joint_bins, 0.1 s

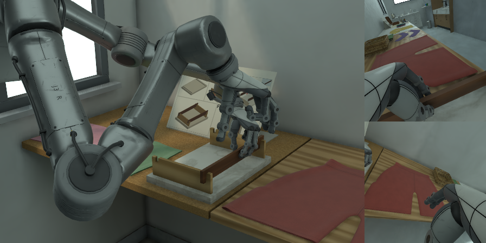R joints 0 45 1 142 35 -94 33, 472 -384 323, 0 0 -100, 100 0 0, 104, tips 9 -10 133, 26 112 135, 7 113 135, -11 44 72. L joints 56 10 -46 36 91 -58 -44, 691 -1 82, -30 -18 -94, -46 89 -2, 10, tips 16 -37 134, 25 -62 136, 7 -62 135, -11 -46 60. Torso joints 920. Base. Camera -22 -1187 672, 38 87 -33, 91 -40 -2

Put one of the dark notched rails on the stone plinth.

128 128 128 128 128 128 128 255 128 128 128 128 128 128 128 128 128 128 128 128 128 128 128 128 128 128 128 54 128 129 128 128 126 128 128 126 128 128 128 131 128 128 128 128
